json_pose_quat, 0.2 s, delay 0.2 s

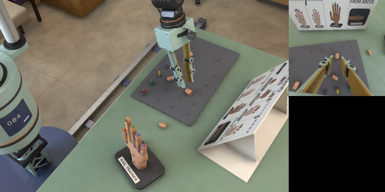R 631 462 74, 30 -9 -95, -29 -96 0, 32. Base. Camera 972 -275 968, -37 51 -78, 84 55 -5
{"arm": {"position": [0.631, 0.462, 0.074], "rotation": [0.025, 0.977, -0.143, 0.159], "gripper": 0.032}, "base": [0.000, 0.000, 0.000]}

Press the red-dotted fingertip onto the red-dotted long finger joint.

{"arm": {"position": [0.642, 0.459, 0.044], "rotation": [0.023, 0.976, -0.148, 0.156]}}
